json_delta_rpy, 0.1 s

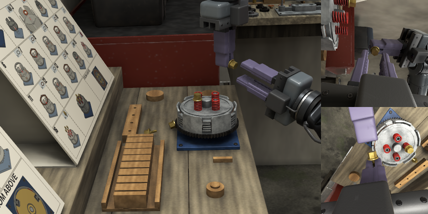R 302 -41 153, 0 0 -100, 67 74 0, 4. L 260 -4 136, 72 -64 27, -20 18 96, 25. Base. Camera 374 922 468, 6 -92 -40, -100 -4 -5

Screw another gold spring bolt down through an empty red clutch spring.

{"right": {"grip": 0.00}, "left": {"position": {"x": 2.8, "y": -2.1, "z": 1.4}, "rotation": {"roll": 0.5, "pitch": -0.7, "yaw": 0.3}}}
